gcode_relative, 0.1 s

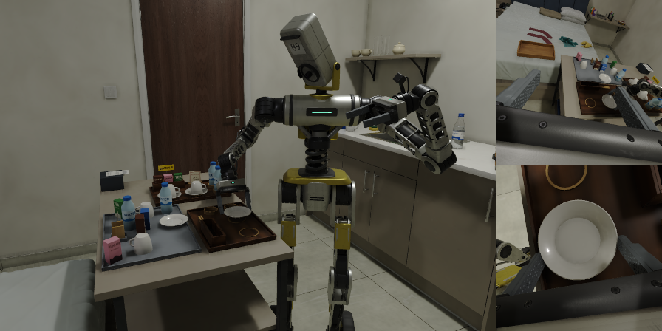R 197 -332 43, 45 25 -86, 49 -87 1, 108. L 426 84 446, 24 -93 -29, -96 -27 7, 110. Base. Camera 1488 -104 587, -96 -13 -26, -13 99 -1

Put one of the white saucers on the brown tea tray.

T1 G91 G1 X0.7 Y-0.8 Z-4.9 A0.0 B0.0 C0.0 S103.6
